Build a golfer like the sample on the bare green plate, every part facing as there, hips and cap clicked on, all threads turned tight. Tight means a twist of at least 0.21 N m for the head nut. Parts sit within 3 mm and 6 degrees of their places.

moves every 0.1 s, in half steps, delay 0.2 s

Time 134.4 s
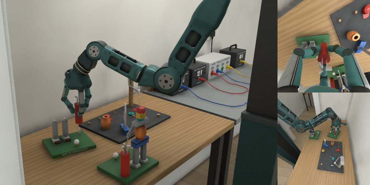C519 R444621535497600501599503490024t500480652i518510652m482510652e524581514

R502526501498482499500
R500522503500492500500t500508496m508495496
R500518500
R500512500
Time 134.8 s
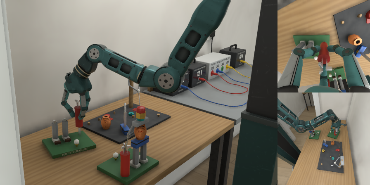C519 R444626535498600500600502501024t500480652i518510652m482510652e524581515

hold
hold
hold
hold
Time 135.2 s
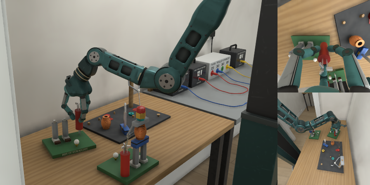C519 R444628536498600501600502501024t500480652i518510652m482510652e524582515

hold
R501510498
R501520498
R500526500
R500524500t500506498i492496497m506496498
R500518500t500502499i497498499m502499499
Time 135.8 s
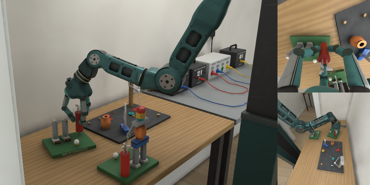C519 R444631535498600501600502501024t500480652i518510652m482510652e525582515

R500510500t500499500i501500500m499500500
R500504500t500499500i501501500
Rt500498500i501501500m499501500
Rt500498500i502501500m498501500
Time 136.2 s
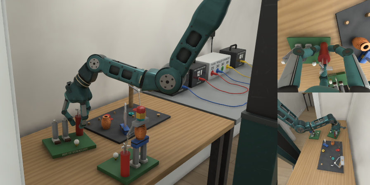C519 R444634535498600501600502501027t500479652i519511653m481511652e525582515

Rt500497500i503502500m497502500
Rt500497500
hold
Rt500498500m499501500
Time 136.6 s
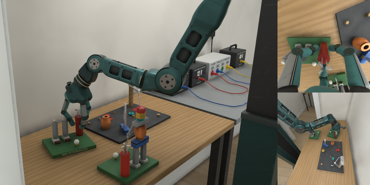C519 R444634535498600501600502501032t500476652i522512653m479512652e525582515

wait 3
R500488500
R500472500
R500452500
R500438500
